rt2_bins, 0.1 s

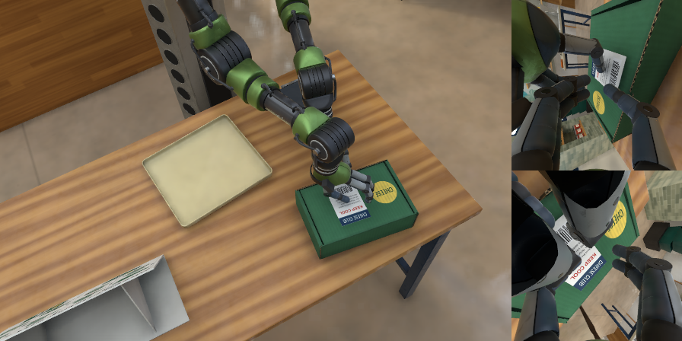R 688 -309 112, 52 22 -82, 75 33 57, 44, tips 0 -31 146, 12 30 146, -12 30 146. L 625 -274 127, 73 -52 -44, -36 25 -90, 19, tips 0 18 146, 12 -17 147, -12 -17 147. Base. Camera 895 -846 1141, -38 38 -84, 81 58 -10

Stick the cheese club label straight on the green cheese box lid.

0 128 128 128 128 128 128 162 128 128 128 128 128 128 128 128 128 128 128 128 128 128 128 218 128 128 128 128 128 128 128 128 128 128 128 128
